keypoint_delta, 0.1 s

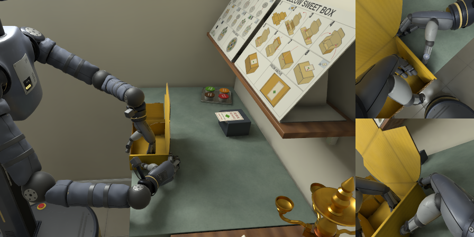R -44 674 781, -24 34 91, 94 -16 30, 96, tips 13 -16 121, 21 96 127, 4 106 125, -13 107 121, -28 104 102. L -131 674 808, -43 88 -19, -90 -40 18, 51, tips 14 -11 124, 18 -74 125, 4 -80 126, -12 -81 122, -28 -83 110. Base. Camera 717, 2 53 85, 100 -4 0

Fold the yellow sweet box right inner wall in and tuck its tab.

R496504505513497508499500497t503506503i500499500m500500500l500500500 L498500486508505499501498499t502491500i503491501m500500500r500500500l500500500 B500500500
